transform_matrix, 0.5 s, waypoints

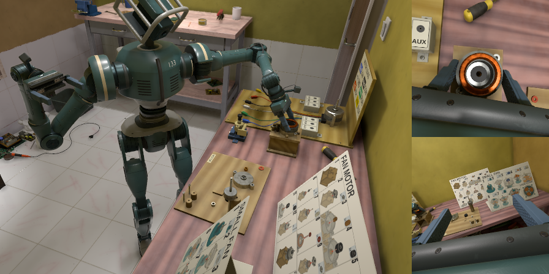R 282 -352 380, 85 53 -7, 53 -85 -2, 110. L 410 486 128, 46 31 -83, 59 -81 2, 76. Base. Camera 1212 -329 804, -73 37 -57, 44 90 3
right matrix: 0.069 0.528 0.846 0.282 0.021 -0.849 0.528 -0.352 0.997 -0.018 -0.070 0.380; gripper: 0.110
left matrix: 0.667 0.589 0.456 0.410 0.501 -0.808 0.311 0.486 0.552 0.021 -0.834 0.128; gripper: 0.076
base: 0.000 0.000 0.000

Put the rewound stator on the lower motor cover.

right matrix: 0.069 0.528 0.846 0.282 0.021 -0.849 0.528 -0.352 0.997 -0.018 -0.069 0.380
left matrix: 0.668 0.589 0.454 0.410 0.508 -0.807 0.301 0.486 0.544 0.030 -0.839 0.127; gripper: 0.087
